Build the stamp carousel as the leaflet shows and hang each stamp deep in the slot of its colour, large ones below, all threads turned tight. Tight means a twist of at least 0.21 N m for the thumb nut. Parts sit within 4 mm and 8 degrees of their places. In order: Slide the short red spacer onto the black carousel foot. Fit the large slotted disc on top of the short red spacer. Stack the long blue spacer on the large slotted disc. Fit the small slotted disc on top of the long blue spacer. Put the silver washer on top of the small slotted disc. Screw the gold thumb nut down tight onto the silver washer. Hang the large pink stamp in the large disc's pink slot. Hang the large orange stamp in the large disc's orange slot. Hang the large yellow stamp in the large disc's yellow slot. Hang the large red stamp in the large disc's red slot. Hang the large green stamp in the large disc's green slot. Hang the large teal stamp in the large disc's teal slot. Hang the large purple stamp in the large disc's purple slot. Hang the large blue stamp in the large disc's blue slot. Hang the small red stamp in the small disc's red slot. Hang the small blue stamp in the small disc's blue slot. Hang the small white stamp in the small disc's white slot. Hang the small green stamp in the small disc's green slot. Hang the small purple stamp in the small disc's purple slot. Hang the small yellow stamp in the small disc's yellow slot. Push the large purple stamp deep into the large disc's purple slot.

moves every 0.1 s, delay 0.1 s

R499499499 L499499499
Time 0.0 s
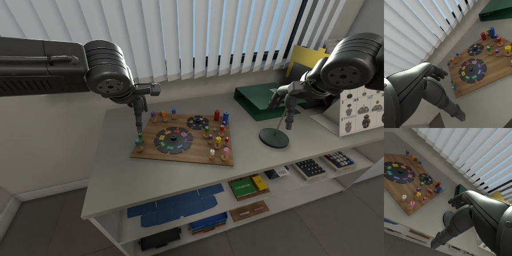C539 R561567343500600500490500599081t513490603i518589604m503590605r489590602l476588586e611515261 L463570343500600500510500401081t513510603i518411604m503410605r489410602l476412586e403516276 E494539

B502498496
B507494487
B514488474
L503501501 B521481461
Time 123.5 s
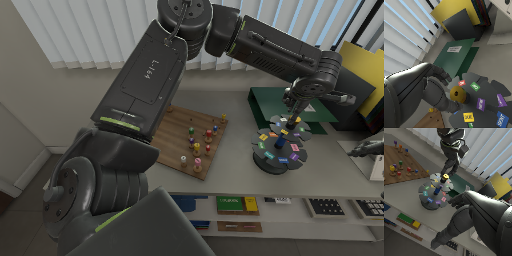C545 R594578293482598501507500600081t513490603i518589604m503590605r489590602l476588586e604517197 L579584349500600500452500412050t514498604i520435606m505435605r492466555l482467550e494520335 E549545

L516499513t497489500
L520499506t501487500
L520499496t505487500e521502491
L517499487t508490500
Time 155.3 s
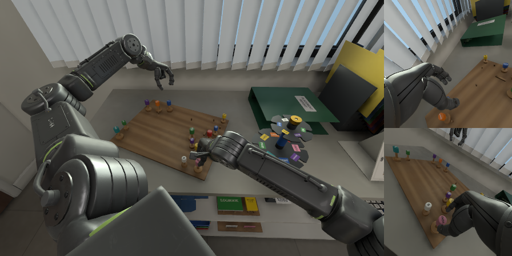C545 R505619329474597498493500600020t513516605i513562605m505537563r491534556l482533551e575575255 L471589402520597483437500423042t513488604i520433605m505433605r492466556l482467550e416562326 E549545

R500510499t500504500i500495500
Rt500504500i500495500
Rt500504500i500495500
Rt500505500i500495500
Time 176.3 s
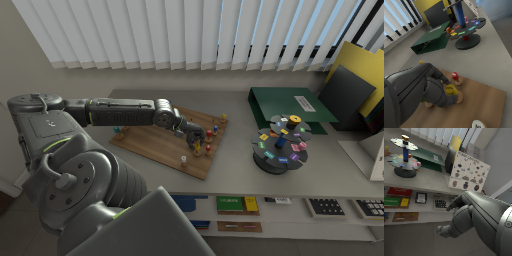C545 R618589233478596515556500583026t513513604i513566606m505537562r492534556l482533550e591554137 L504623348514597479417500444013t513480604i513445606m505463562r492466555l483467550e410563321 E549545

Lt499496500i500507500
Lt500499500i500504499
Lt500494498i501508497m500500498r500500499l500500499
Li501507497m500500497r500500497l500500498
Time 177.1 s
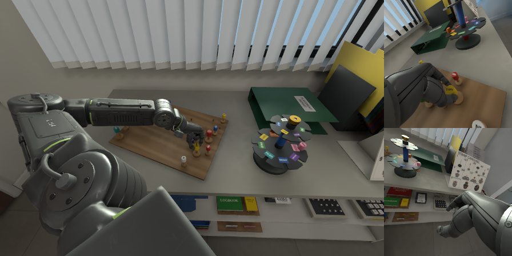C545 R618589233478596515556500583026t513513604i513566606m505537562r492534556l482533550e591554137 L504623348514597479417500444010t513478604i513449606m505463559r492466552l482467548e410563321 E549545

L500465500500505500500
L503448501500508500500m500500498r500499498l500499499
L508442502500509500500
L524449507500510500500
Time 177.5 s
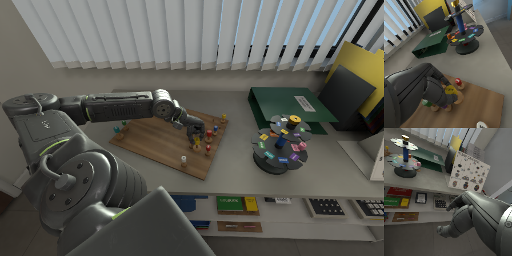C545 R618589233478596515556500583026t513513604i513566606m505537562r492534556l482533550e591554137 L504613348513597478414500448010t513479605i513449606m505463557r491465550l482466546e409562320 E549545

L540462513499510500500
L554477518499510500500
L562488521500510500500
L565497521500509499500
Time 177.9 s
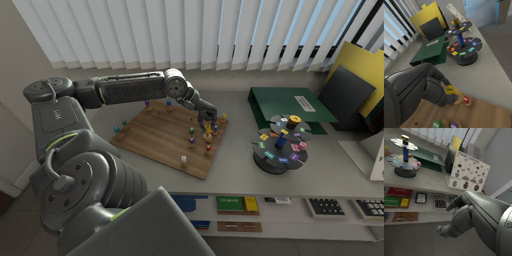C545 R618589233478597515556500583026t513513604i513566606m505537562r492534556l482533550e591554137 L516601352510597476409499458010t513479605i513449606m505463556r492465550l482466546e417558329 E549545

L566505519501509499500e566476537
L565512518501509499500e568481532
L565518517501509499500
L564522516501509499500
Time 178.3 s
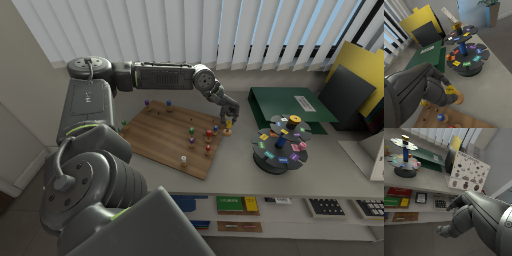C545 R618589233478597515556500583026t513513604i513566606m505537562r492534556l482533550e590554136 L536603358508596475405499468010t513479605i513449606m505463556r492465550l482466546e437551342 E549545

L563524514501508499500
L555523512501507499500
L545520510501506499500
R499499499 L531515507501504499500
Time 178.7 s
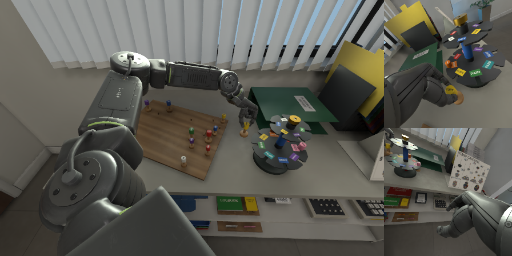C545 R618589233478597515556500583026t513513604i513566606m505537562r492534556l482533550e590554136 L555609363505596474403499477010t513479605i513449606m505463556r492465550l482466546e458550348 E549545

L520510504501503499500
L510506502
hold
hold
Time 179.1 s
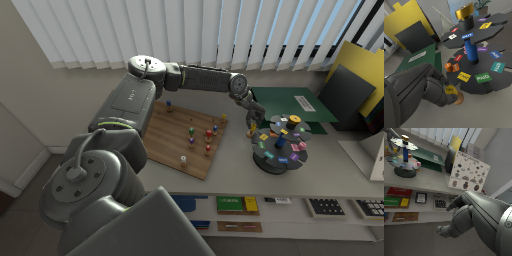C545 R618589233478596515556500583026t513513604i513566606m505537562r492534556l482533550e590553136 L561613364505596474402500480010t513479605i513449606m505463556r492465550l482466546e468553348 E549545

hold
hold
L506500494500500503500
L512499488500500505500e519491499
L516499484
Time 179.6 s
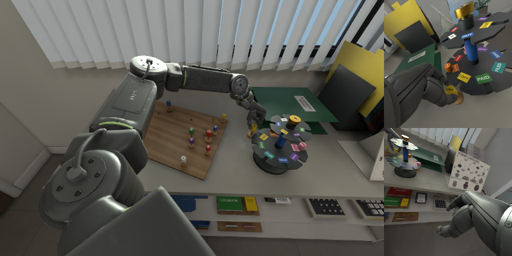C545 R618589233478596515556500583026t513513604i513566606m505537562r492534556l482533550e590553136 L563613364504597474402499480010t513479605i513449606m505463556r492465550l482466546e469553348 E549545

L515499483500500503500
L511501486
L506502491
L503502495
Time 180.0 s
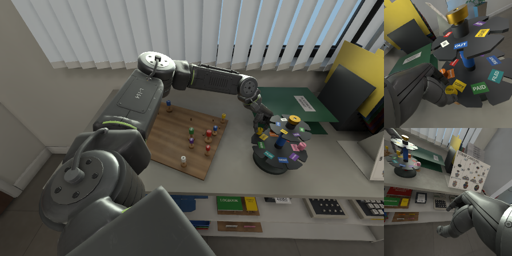C545 R618589233478596515556500583026t513513604i513566606m505537562r492534556l482533550e590554136 L567613359500597474402495480010t513479605i513449606m505463556r492465550l482466546e474551348 E549545

hold
L500501498
hold
hold
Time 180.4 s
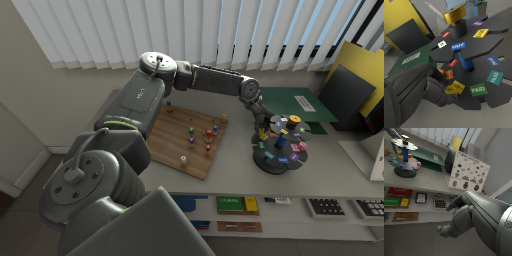C545 R618589233478596515556500583026t513513604i513566606m505537562r492534556l482533550e590554136 L568614358500597474402495480010t513479605i513449606m505463556r492465550l482466546e475551348 E549545

hold
L499499500t501494499i501505499l500500499
L499498500t500498500i500502500l500500499
Lt500501500i500499500l500500501
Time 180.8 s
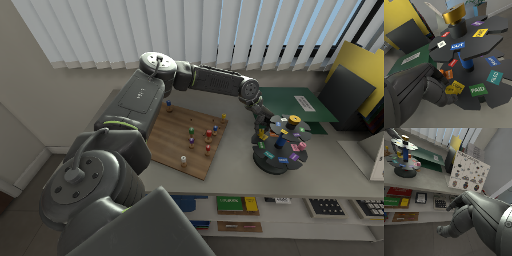C545 R618589233478596515556500583026t513513604i513566606m505537562r492534556l482533550e590554136 L568614358500597474402495480010t513479605i513448606m505463556r492465550l482466545e475551348 E549545

L499497500t500502500l500500501
Lt500502500i500498500
L499496501499499500500t500502500i500498500
L497491509496497498500t500505500i499493500m500500501r500500501
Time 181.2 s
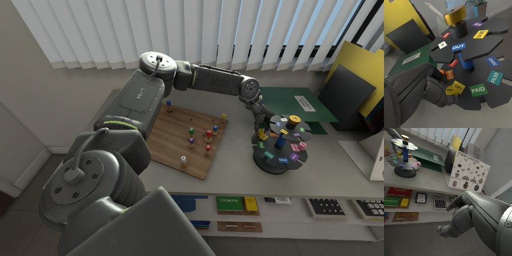C545 R618589233478596515556500583026t513513604i513566606m505537562r492534556l482533550e590554136 L568613358500597474402495480013t513481605i513447606m505463556r492465550l481466546e475551348 E549545

L492485518491495496500t500509499i500487499m500500502l501501502
L478481525488493494500t500506499i500489499r500500503
L463480527486492493500t500502500m500500502l501501502
L448488521485492493500i500498500m500500505r500500503l500501502
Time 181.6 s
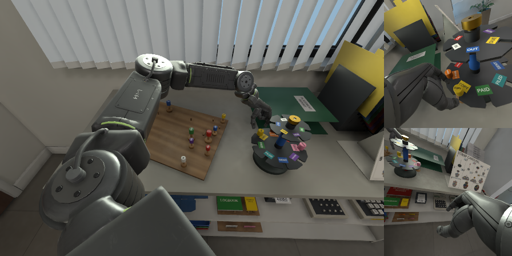C545 R618589233478596515556500583026t513513604i513566606m505537562r492534556l482533550e590553136 L565609363505594466403497476026t513488604i513435605m505463558r492465552l482467548e472552348 E549545

L438498513485492493500l500500501e444510497
L433507505485492493500l500500501e439510492
L431511501485492493500r500500501l500500501
L431514499485492494500
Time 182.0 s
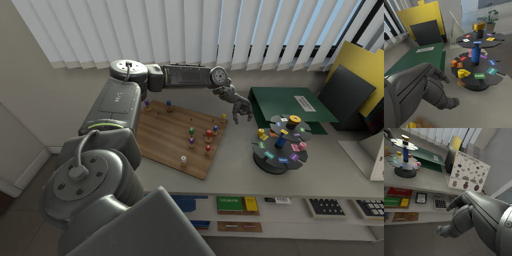C545 R618589233478596515556500583026t513513604i513566606m505537562r492534556l482533550e590553136 L547608367516587453406500467026t513487605i513434605m505463562r492465554l482467549e456555347 E549545

L432514498485492494500r500501501
L438513498486493494500
L446512498488494495500
L458510498490495496500
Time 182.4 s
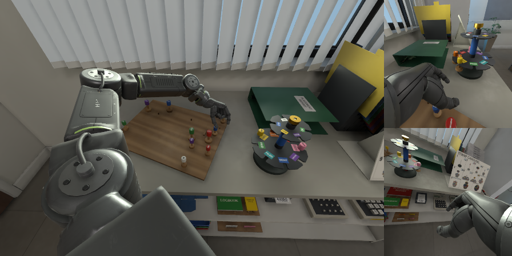C545 R618589233478596515556500583026t513513604i513566606m505537562r492534556l482533550e590554136 L527612367526577442409501459026t513487605i513434605m505463562r492466555l482468550e439558342 E549545

L468509499493496497500
L479508499495498498500
L487506499497499499500
L494504499
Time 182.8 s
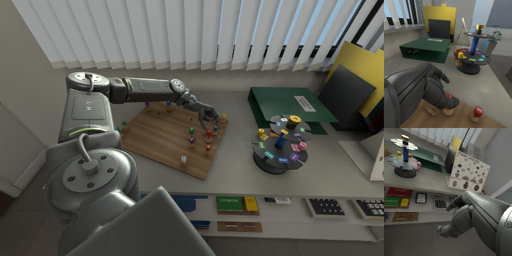C545 R618589233478596515556500583026t513513604i513566606m505537562r492534556l482533550e590554136 L518615366531572437410500456026t513487605i513434605m505463562r492466555l482468550e431559339 E549545

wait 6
L500499499
hold
hold
L500511499t500495500i500505500
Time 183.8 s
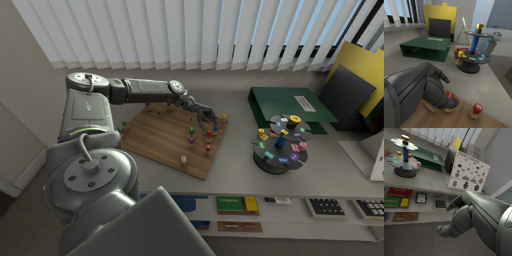C545 R618589233478596515556500583026t513513604i513566606m505537562r492534556l482533550e590554136 L517616366531571437410500455026t513487605i513434605m505463562r492466555l482468550e431559339 E549545

L500522499
L499524499t500495500i500505500
L499519500t500495500i500505500
Lt500495500i500505500
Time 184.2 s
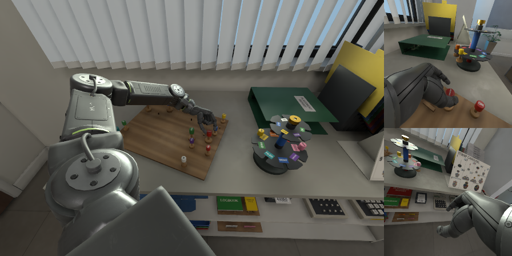C545 R618589233478596515556500583026t513513604i513566606m505537562r492534556l482533550e590554136 L517620366531571437410500456019t513483605i513439605m505463562r492466555l482468550e432561339 E549545

Lt500495500i500505500
Lt500495500i500505500
Lt500495500i500505500
Lt500495500i500505500
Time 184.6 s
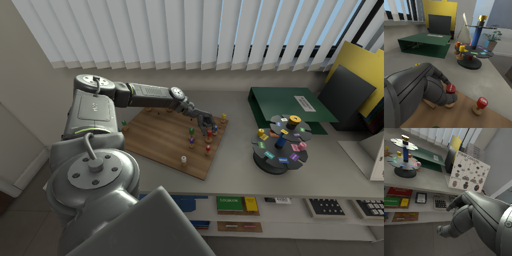C545 R618589233478596515556500583026t513513604i513566606m505537562r492534556l482533550e590554136 L517623366531571437410500456011t513477605i513444605m505463562r492466555l482468550e433561340 E549545

Lt500496499i500504499
Lt500493498i501506498m500500497r500500498l501499498
hold
Lt500491498i501508498r500500498
